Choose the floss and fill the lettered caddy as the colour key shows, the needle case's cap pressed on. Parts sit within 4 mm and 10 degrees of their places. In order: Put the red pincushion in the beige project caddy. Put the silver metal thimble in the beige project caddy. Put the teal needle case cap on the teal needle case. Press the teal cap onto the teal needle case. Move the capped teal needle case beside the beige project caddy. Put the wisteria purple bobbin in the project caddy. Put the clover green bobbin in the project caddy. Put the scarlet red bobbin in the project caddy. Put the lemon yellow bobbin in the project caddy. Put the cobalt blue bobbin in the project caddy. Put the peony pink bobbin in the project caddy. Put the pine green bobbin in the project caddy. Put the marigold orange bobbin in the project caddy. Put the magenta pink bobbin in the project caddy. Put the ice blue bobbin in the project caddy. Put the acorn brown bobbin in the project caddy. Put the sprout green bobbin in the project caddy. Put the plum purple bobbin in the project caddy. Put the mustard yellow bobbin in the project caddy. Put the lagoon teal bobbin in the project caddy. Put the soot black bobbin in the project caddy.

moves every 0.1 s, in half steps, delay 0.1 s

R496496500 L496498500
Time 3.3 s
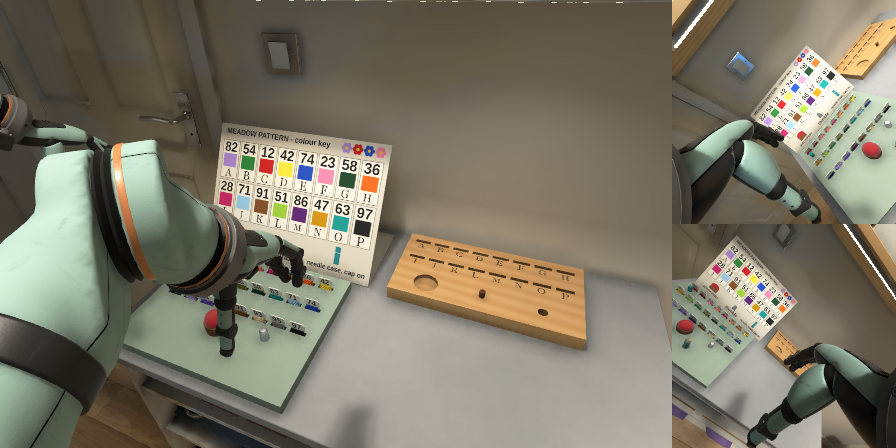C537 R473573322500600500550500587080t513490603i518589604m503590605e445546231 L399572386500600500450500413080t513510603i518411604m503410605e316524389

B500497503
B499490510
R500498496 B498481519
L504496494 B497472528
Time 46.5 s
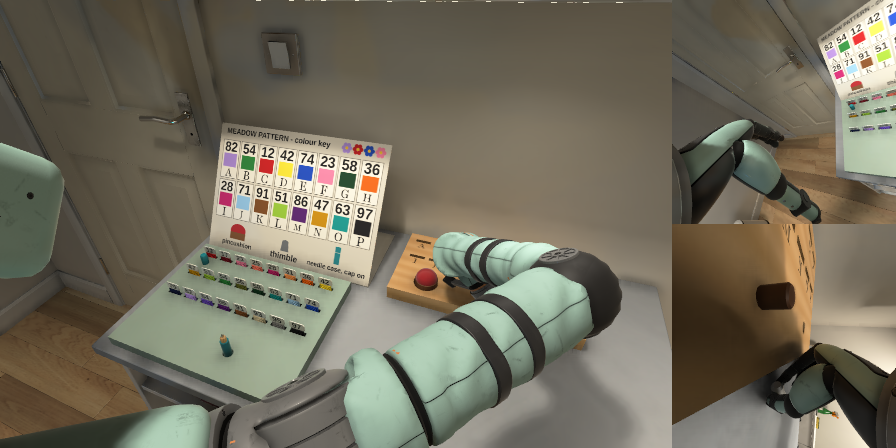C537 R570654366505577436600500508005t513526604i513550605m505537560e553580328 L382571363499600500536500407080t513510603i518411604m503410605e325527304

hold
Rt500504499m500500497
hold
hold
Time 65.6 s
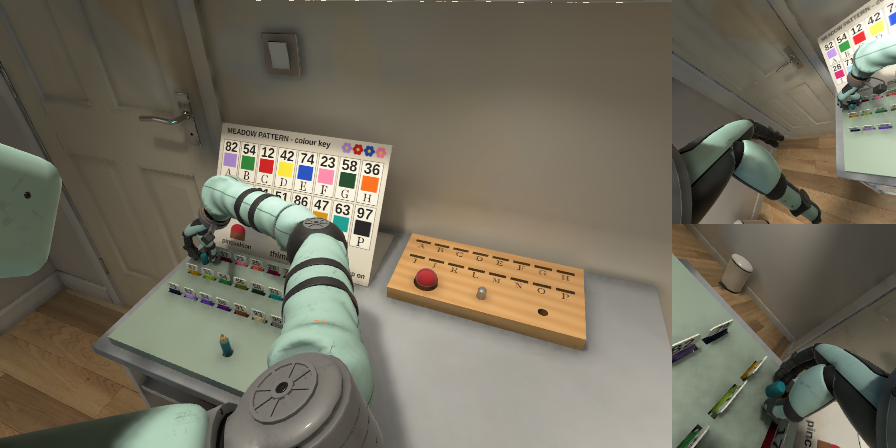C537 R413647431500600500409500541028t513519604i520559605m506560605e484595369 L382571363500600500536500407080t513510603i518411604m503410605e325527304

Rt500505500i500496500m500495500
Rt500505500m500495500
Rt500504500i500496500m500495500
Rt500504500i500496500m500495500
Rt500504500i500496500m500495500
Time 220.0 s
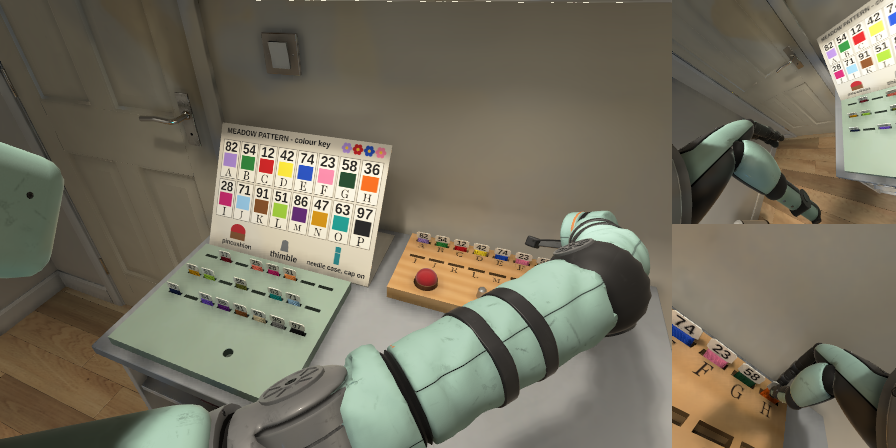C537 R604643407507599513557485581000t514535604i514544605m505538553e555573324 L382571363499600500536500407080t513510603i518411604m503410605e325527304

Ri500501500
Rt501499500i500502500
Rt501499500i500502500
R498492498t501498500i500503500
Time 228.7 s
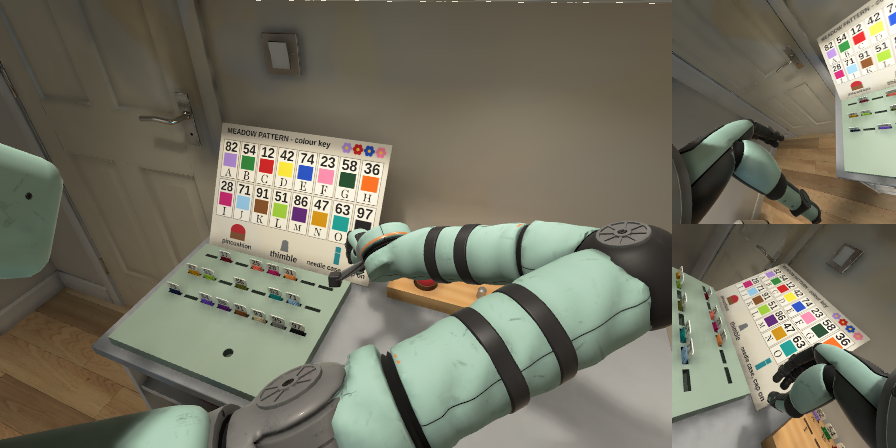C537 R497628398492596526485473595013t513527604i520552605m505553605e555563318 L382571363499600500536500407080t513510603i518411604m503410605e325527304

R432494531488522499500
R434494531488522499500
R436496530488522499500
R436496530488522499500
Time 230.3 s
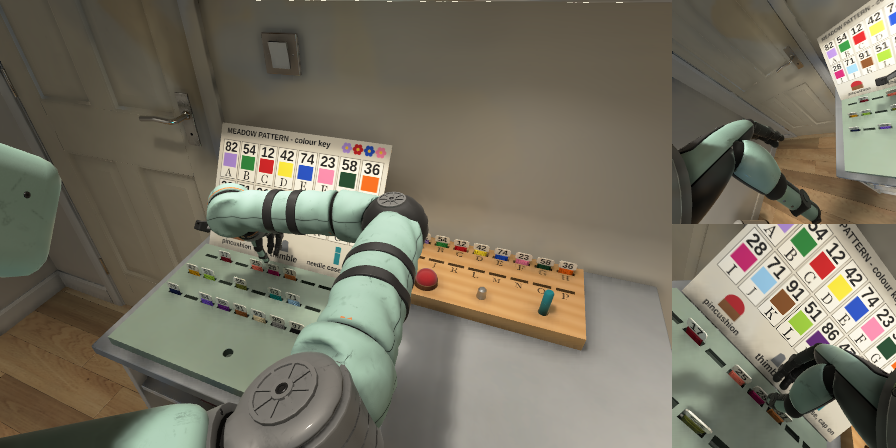C537 R453638419500600499540501591014t513526604i520553605m505553606e511584365 L382571363500600500536500407080t513510603i518411604m503410605e325527304

hold
R500498498
hold
hold
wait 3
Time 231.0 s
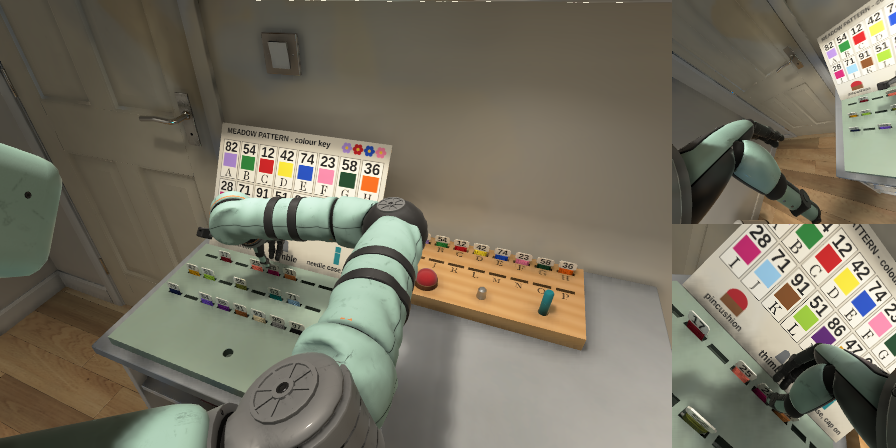C537 R454641419500600500541500591014t513526604i520553605m505553606e511585365 L382571363500600500536500407080t513510603i518411604m503410605e325527304

R502498498
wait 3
R500508498
R500518498t500502500i500498500m500496499
R500518498t500504500i500496500m500494499
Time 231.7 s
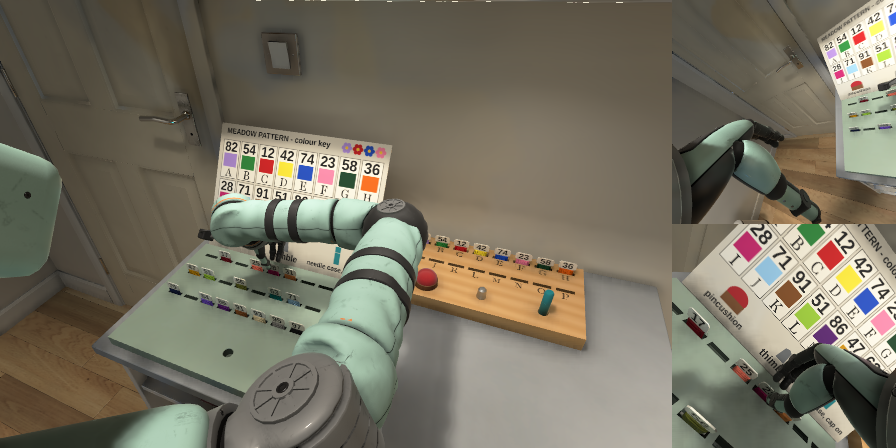C537 R454643419500600500541500591014t513526604i520553605m505553606e512586365 L382571363500600500536500407080t513510603i518411604m503410605e325527304

R500512498t500504500i500495500
R500506498t500504500i500495500m500495500
Rt500504500i500495500m500496500
R500498498t500504500i500495500m500496500
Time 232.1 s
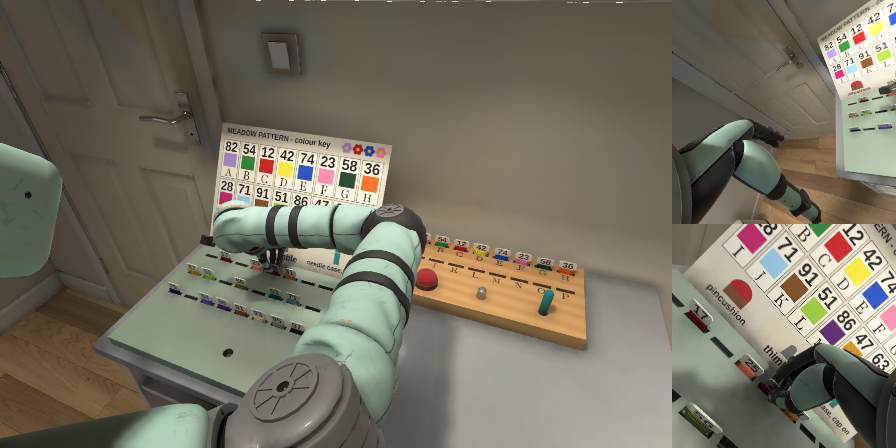C537 R454646419500600500541500591004t513530604i520547605m505546605e511588365 L382571363500600500536500407080t513510603i518411604m503410605e325527304

Rt500504500i500495500m500496500
hold
R500496498t500506497i499497498m500498498
R500486498t501513494i498494496m499495496
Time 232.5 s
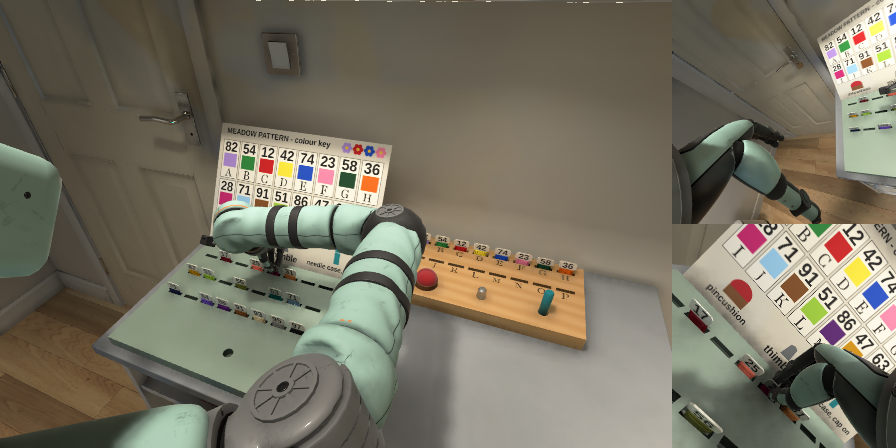C537 R454646419500600500541500591000t513532605i520543606m505543605e511588365 L382571363500600500536500407080t513510603i518411604m503410605e325527304

R500472498t502519492i498493496m499492495
R500454498t502517493
R502440496
R515438485i497492497
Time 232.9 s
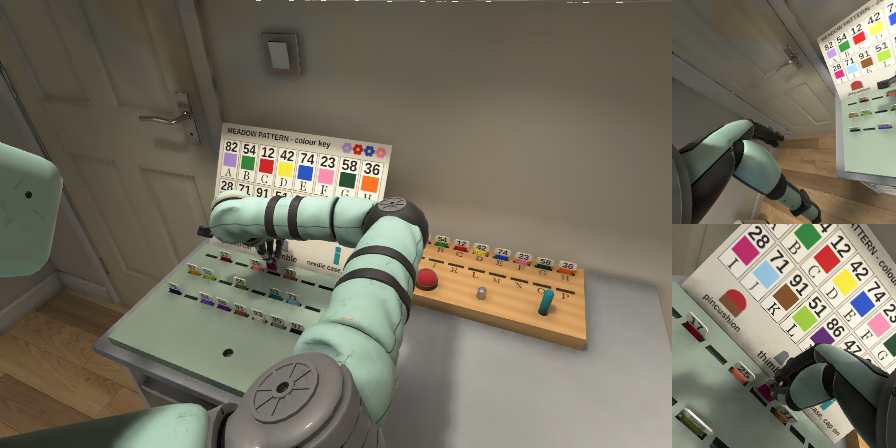C537 R454639419500600500541500591000t513535604i520543605m505543605e512585365 L382571363500600500536500407080t513510603i518411604m503410605e325527304

R530444474
R555458458
R576474445
R586488440
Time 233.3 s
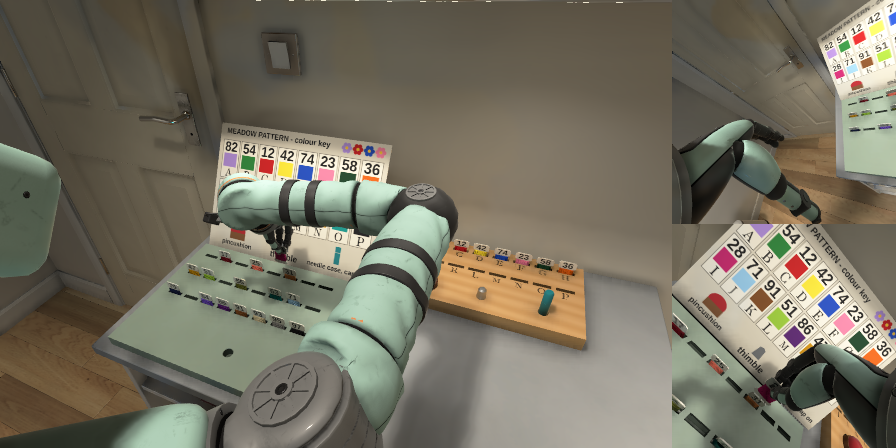C537 R463629412500600501540499591000t513535604i519544605m505543605e520578361 L382571363500600500536500407080t513510603i518411604m503410605e325527304

R590494442
R594496447498502498500
R596498453
R597498461
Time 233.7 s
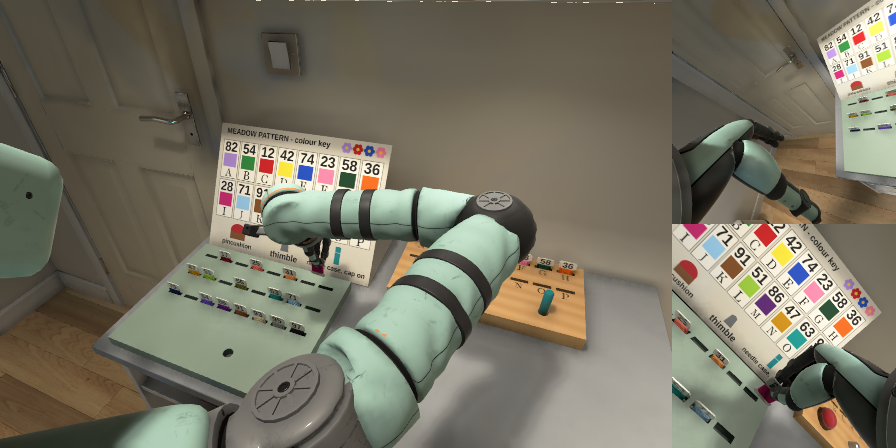C537 R485628399500600501541499591000t513535604i519544605m505543605e542572343 L382571363500600500536500407080t513510603i518411604m503410605e325527304

R600498469
R603498483
R604498499
R599496521
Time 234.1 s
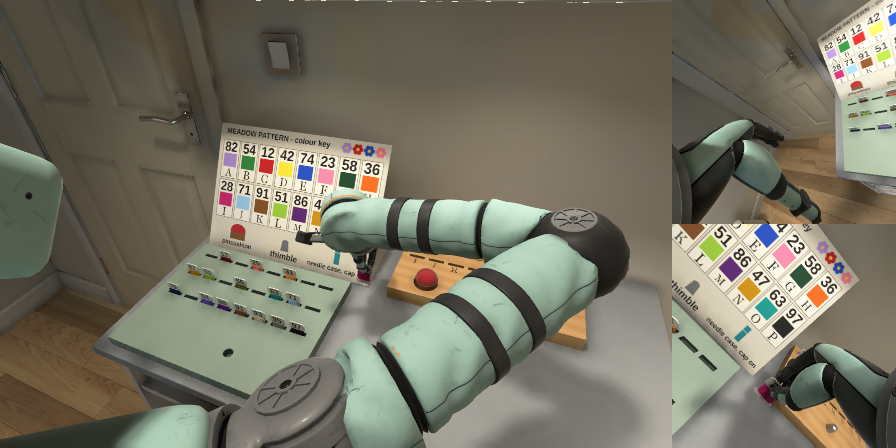C537 R505628396500600500541500591000t513535604i519544605m505543604e551567329 L382571363500600500536500407080t513510603i518411604m503410605e325527304

R591496541
R578496560
R565496573
R551498578e485518541
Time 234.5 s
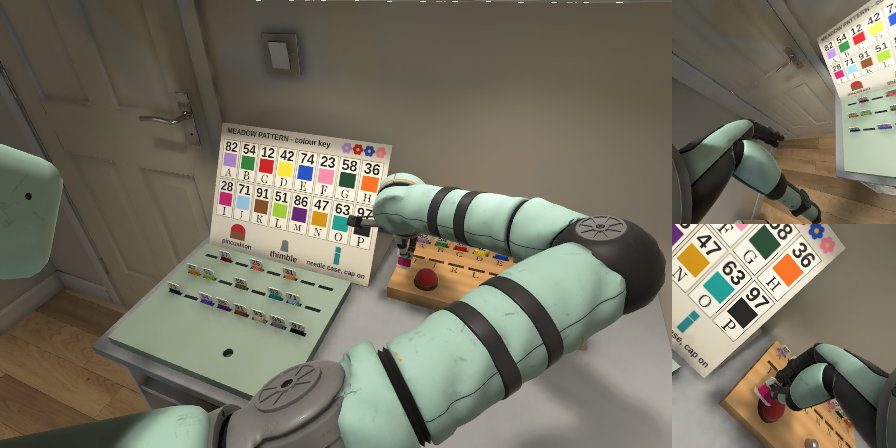C537 R526628408500600499541501591000t513535604i519544605m505543604e553566324 L382571363500600500536500407080t513510603i518411604m503410605e325527304

R537498575
R524500564
R514506551
R506510532t501515494i499491496m500493496
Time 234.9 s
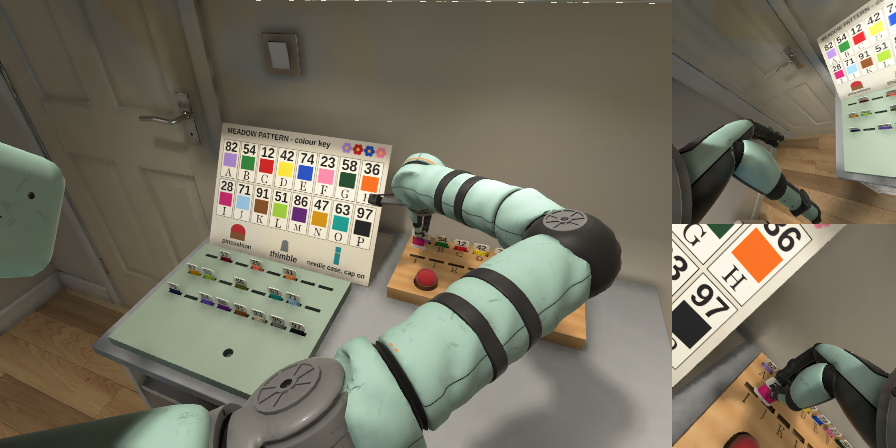C537 R533629423500600499541501591000t513535604i519544605m505543604e550570332 L382571363499600500536500407080t513510603i518411604m503410605e325527304

R501510516
R498506506
hold
hold
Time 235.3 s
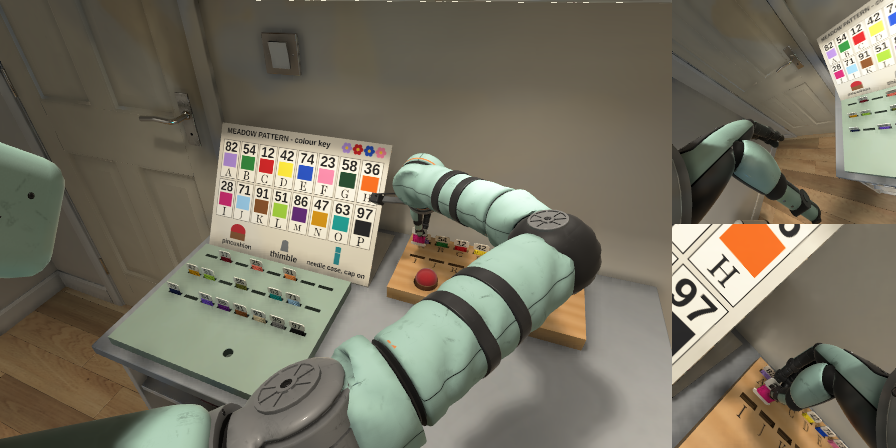C537 R533631425500600500541500591000t513534604i520543605m506543605e549572335 L382571363499600500536500407080t513510603i518411604m503410605e325527304

Rt501516493i498493497
hold
hold
hold
hold
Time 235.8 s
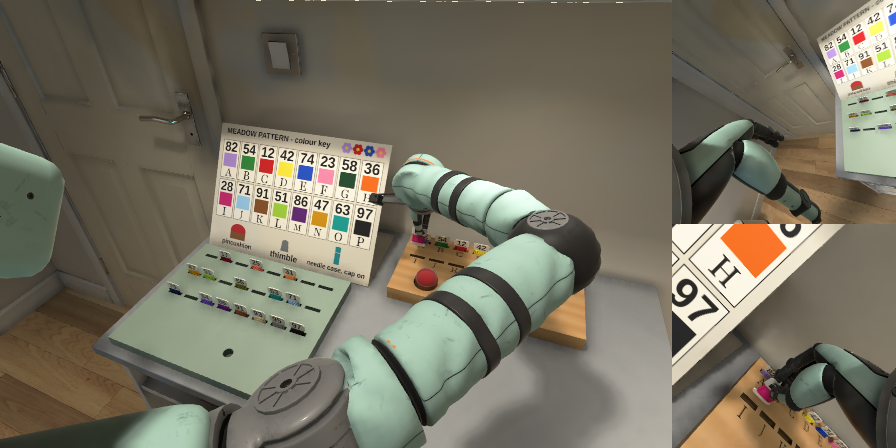C537 R533631425500600500541500591000t513534604i521543605m506543605e549572335 L382571363499600500536500407080t513510603i518411604m503410605e325527304

R496494498
hold
hold
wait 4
R500506496506502496500
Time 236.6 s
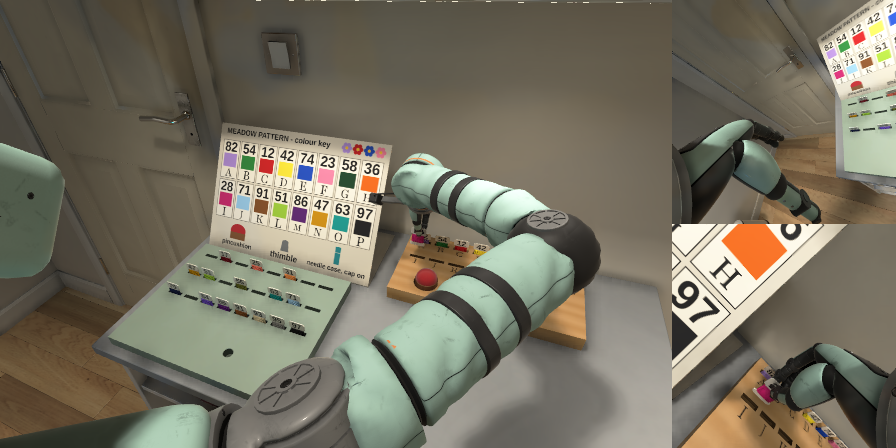C537 R533631425500600500541500591000t513534604i521543605m506543605e548572335 L382571363499600500536500407080t513510603i518411604m503410605e325527304

R498518494513504491500
R497522492513502491500
R497524492513500493500
R498522496t502515494i497493497
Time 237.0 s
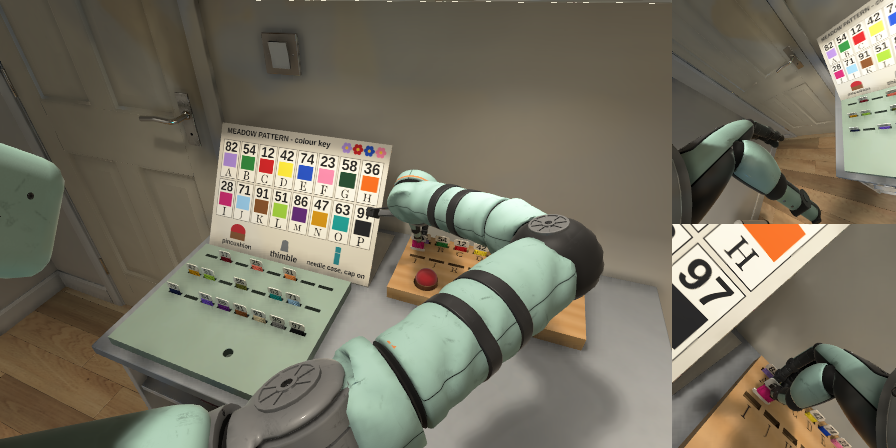C537 R533636425506600508542491590000t513534604i521543605m506543605e549573334 L382571363500600500536500407080t513510603i518411604m503410605e325527304

R498518498502500498500
R498514498
R498512498
R498510498
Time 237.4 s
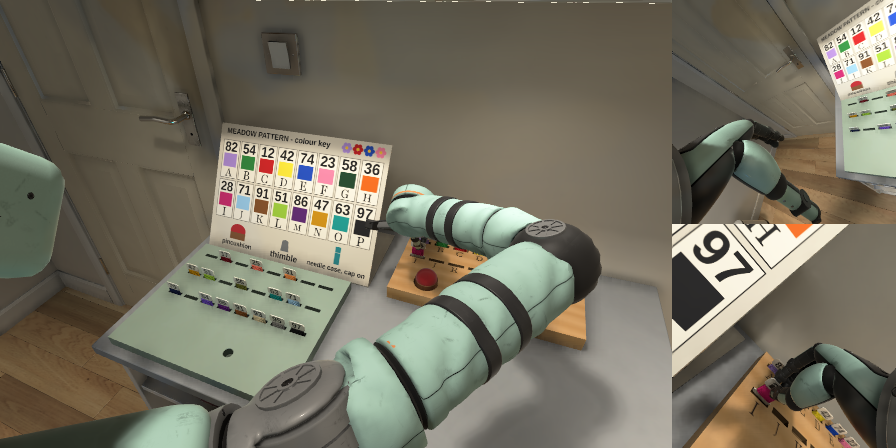C537 R533640425507599510542488590000t513534604i520543605m506543605e549575334 L382571363499600500536500407080t513510603i518411604m503410605e325527304

R498508498
R498506498
R498504498
hold
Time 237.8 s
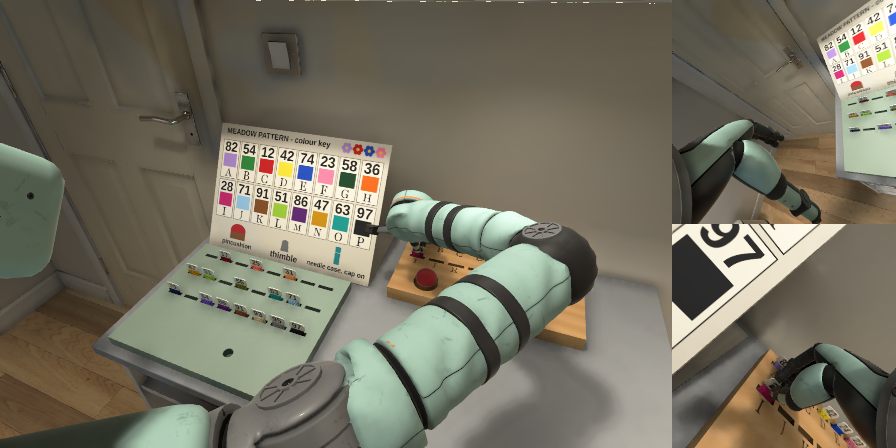C537 R533643425507599510542488590000t513534604i520543605m506543605e549576335 L382571363499600500536500407080t513510603i518411604m503410605e325527304

hold
R500496496
hold
hold
hold
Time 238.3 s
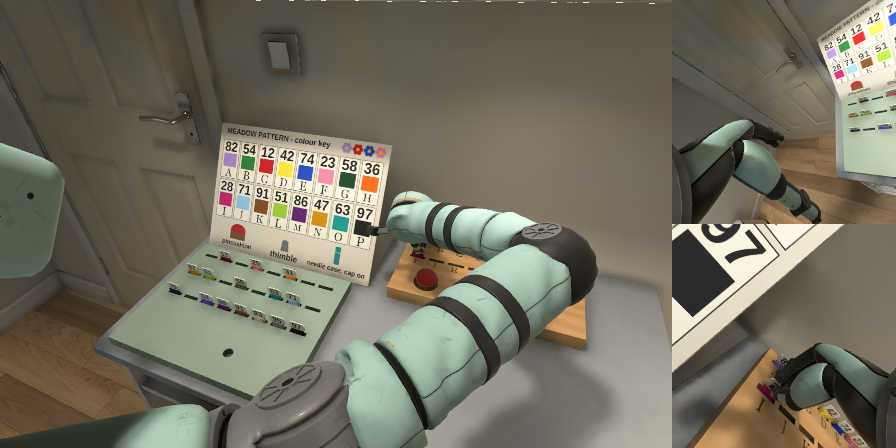C537 R533643425507599510542488590000t513534604i520543605m506543605e549576335 L382571363499600500536500407080t513510603i518411604m503410605e325527304

Rt501508497i499496498m499496498
R498498498t499500500i500499500m500499500
Rt500499500i500501500m500501500
R498496498t500499500i500502500m500502500
R498494498t500498500i500502500m500503500
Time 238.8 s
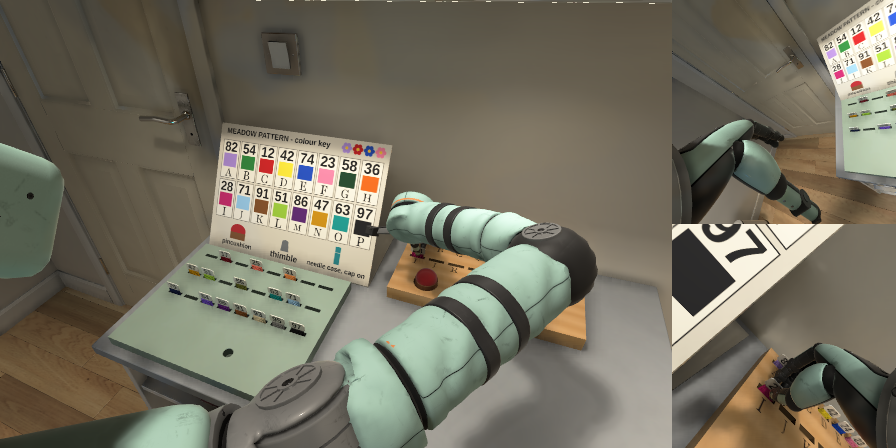C537 R533644425507599510542488590000t513532604i520544605m506544605e549576335 L382571363500600500536500407080t513510603i518411604m503410605e325527304

R498492498t500498500i500503500m500503500
R498482498t500494500i500507500m500507500
R498472496t500495500
R493466483
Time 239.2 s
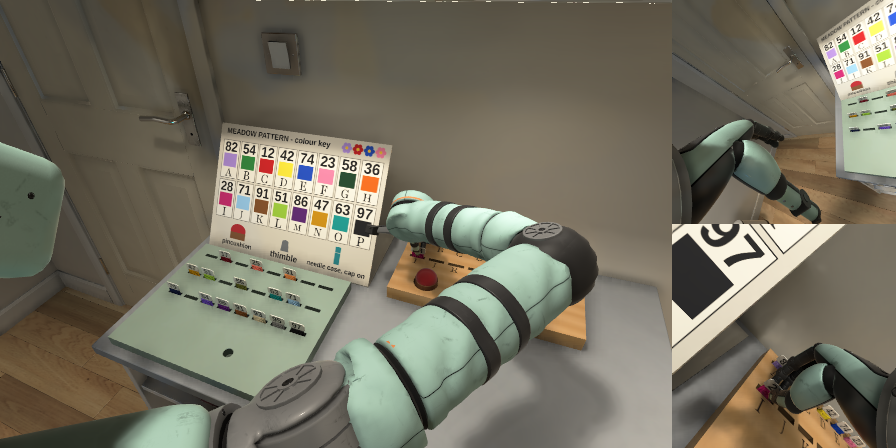C537 R533642425507599510542488590008t513529604i520549605m506550605e549575334 L382571363499600500536500407080t513510603i518411604m503410605e325527304

R486464467
R474472446498500500500
R463484427498500502500
R452492416496500502500
